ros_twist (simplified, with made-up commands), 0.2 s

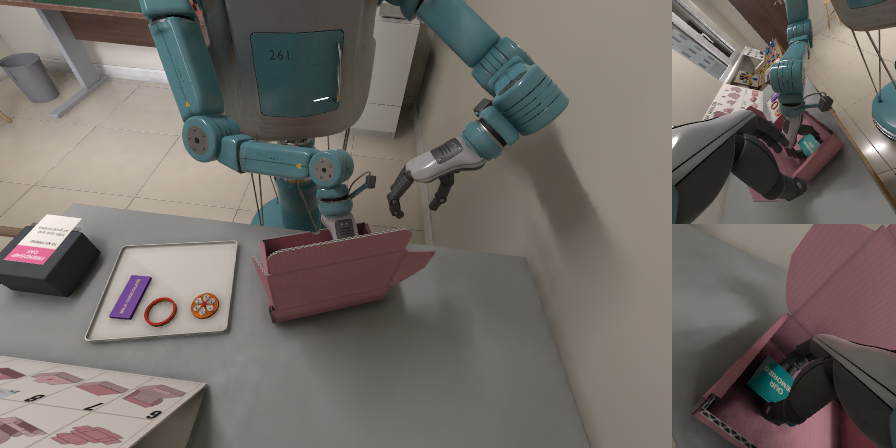R 530 24 762, -1 0 -100, 100 0 -1, 53, tips 16 12 124, 22 81 126, 4 81 125. L 531 140 936, 7 -2 -100, 8 100 -1, 52, tips 16 -14 124, 21 -81 126, 4 -80 125. Base. Camera 854 -110 1333, -61 19 -77, 24 97 5

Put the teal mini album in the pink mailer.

right_twist: {linear: {x: 0.000, y: -0.002, z: -0.019}, angular: {x: 0.00, y: 0.00, z: 0.00}}
right_gripper: {position: 0.039}
right_thumb: {thumb_x: 0.000, thumb_y: 0.000, thumb_z: 0.000}
right_index: {index_x: 0.000, index_y: 0.000, index_z: 0.000}
right_middle: {middle_x: 0.000, middle_y: 0.000, middle_z: 0.000}
left_twist: {linear: {x: 0.000, y: 0.000, z: 0.000}, angular: {x: 0.00, y: 0.00, z: 0.00}}
left_gripper: {position: 0.052}
left_thumb: {thumb_x: 0.000, thumb_y: 0.000, thumb_z: 0.000}
left_index: {index_x: 0.000, index_y: 0.000, index_z: 0.000}
left_middle: {middle_x: 0.000, middle_y: 0.000, middle_z: 0.000}
cmd_vel: {linear: {x: 0.000, y: 0.000}, angular: {z: 0.00}}
